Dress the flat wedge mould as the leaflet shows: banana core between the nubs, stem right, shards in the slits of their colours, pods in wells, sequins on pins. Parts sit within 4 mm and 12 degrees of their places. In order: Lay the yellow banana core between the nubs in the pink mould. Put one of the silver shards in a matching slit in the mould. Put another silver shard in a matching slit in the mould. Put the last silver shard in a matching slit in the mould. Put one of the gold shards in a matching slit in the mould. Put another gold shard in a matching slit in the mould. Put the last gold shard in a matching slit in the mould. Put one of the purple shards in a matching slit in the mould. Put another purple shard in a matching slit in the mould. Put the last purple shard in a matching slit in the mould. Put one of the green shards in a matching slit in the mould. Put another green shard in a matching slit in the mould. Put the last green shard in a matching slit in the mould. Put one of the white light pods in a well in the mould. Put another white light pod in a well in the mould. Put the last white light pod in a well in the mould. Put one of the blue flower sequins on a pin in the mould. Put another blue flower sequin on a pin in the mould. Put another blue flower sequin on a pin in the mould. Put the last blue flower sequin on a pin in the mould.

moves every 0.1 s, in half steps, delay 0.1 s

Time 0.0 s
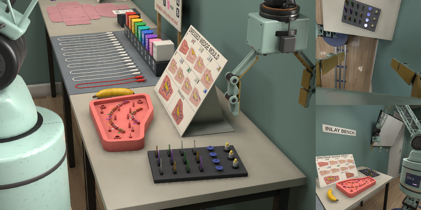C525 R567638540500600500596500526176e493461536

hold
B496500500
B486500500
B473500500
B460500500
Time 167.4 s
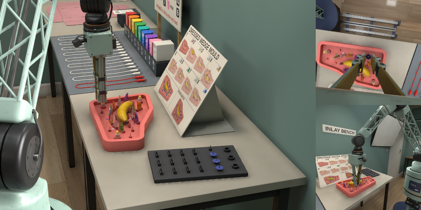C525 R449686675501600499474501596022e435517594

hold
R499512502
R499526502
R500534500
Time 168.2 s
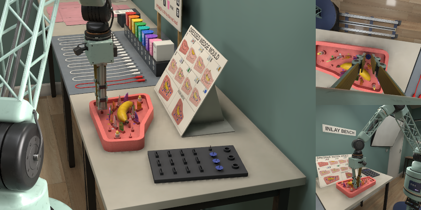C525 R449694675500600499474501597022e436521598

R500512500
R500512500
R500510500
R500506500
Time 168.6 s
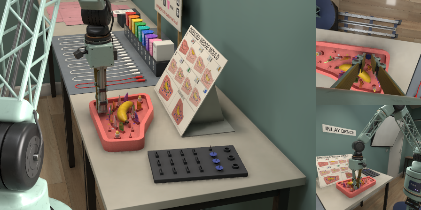C525 R449697675500600500474500597022e436522599

hold
hold
R500500500502500501514
R500500500500500500504
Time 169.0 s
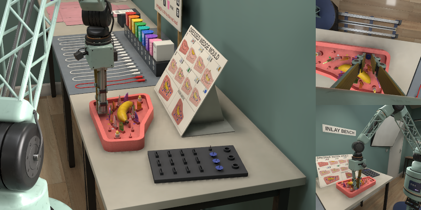C525 R449697675500600500474500597022e436523599

hold
hold
hold
hold
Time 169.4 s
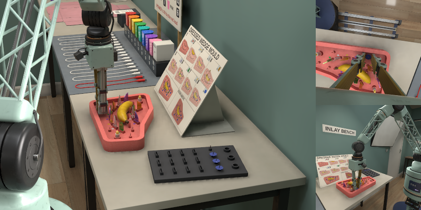C525 R449697675500600500474500597026e436523599

hold
R500478500
R500452500
R501424498
R504416496
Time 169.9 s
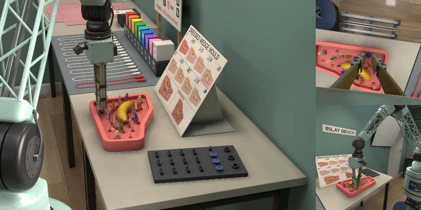C525 R449690674500600500474500597026e436520597

R523426480
R545450464500502500500
R569476447499504502500
R582492434497506501500
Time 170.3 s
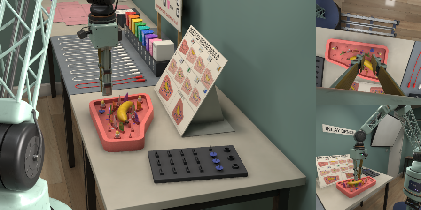C525 R454677671500600501474499597026e437511586

R589500430
R587500429498504499500
R589500430498504499500
R589500430496504498500
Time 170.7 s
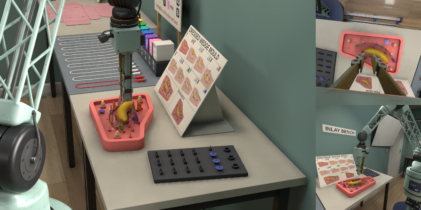C525 R475676654499600501478498598026e448506578

R587500429496504498500
R587500429497504496500
R587500429497504496500
R587500429496504498500
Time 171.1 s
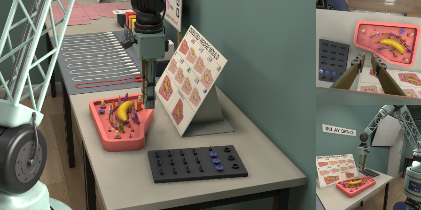C525 R494676639499600501481498598026e458503569

R589502430496504498500
R589502430497506496500
R589500430
R589500430497504496500
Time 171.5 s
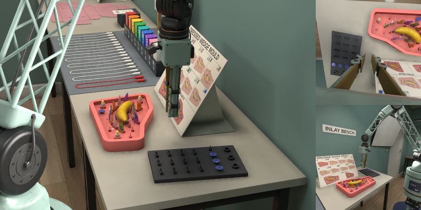C525 R512676624499600501484498599026e469502561

R589502430496504498500
R587506429496504498500
R583520432497504496500
R575536439
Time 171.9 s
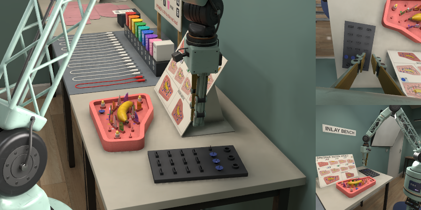C525 R529676610498600501487499599026e479502553

R554558460
R530570477
R511564492
R504544497
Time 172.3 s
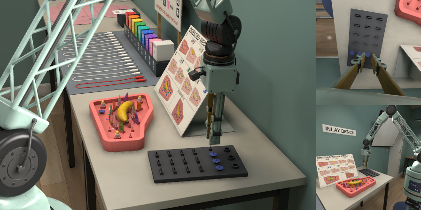C525 R541689601498600501488499599026e491508552

R499522502
hold
hold
hold
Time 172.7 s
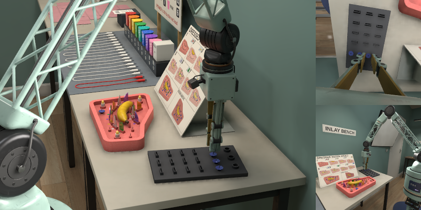C525 R541693601500600500488500599026e494511555

R498514499
R498526499
R500532500
R500526500
